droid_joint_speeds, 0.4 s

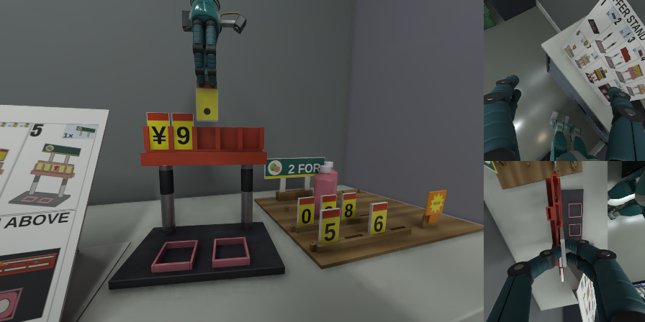R joints 143 -2 114 80 60 107 -8, 471 -269 356, -5 3 -100, -77 63 6, 0, tips 0 -10 145, 12 7 146, -12 8 146. L joints 108 102 -51 122 -75 95 -19, 390 323 376, 50 1 -86, 30 -94 17, 126, tips 0 75 145, 12 -74 147, -12 -74 147. Torso joints 471. Base. Head -46 6. Camera 172 -66 225, 69 -71 -11, -72 -70 0

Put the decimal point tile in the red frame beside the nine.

[-0.04, 0.04, 0.00, -0.06, 0.01, -0.01, 0.01, 1.00, 0.000, 0.000, 0.000, 0.000, 0.000, 0.000, 0.000, 0.000, 0.000, 0.00, -0.01, 0.00, 0.00, 0.00, 0.00, 0.00, 0.00, 0.000, 0.000, 0.000, 0.000, 0.000, 0.000, 0.000, 0.000, 0.000, 0.000, 0.000, 0.000, 0.000, 0.00, 0.00]
